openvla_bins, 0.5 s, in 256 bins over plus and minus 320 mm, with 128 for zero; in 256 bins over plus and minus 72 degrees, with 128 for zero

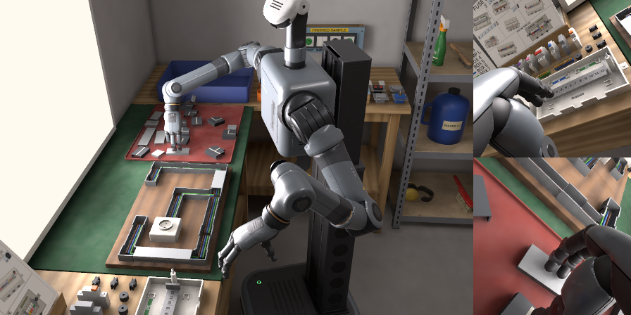R -241 -60 1970, 3 76 65, -2 65 -76, 48, tips 17 14 123, 26 77 125, 6 80 125, -13 40 66. L 29 245 1126, 4 84 54, 98 -12 12, 96, tips 17 13 122, 29 -106 123, 6 -107 125, -18 -107 121. Base. Camera 1839, -4 -84 -54

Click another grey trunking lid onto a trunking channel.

128 125 120 123 128 128 134 128 128 128 128 129 128 128 128 128 128 128 128 128 128 128 128 128 128 255 128 128 128 128 128 128 128 128 128 128 128 128 128 128 128
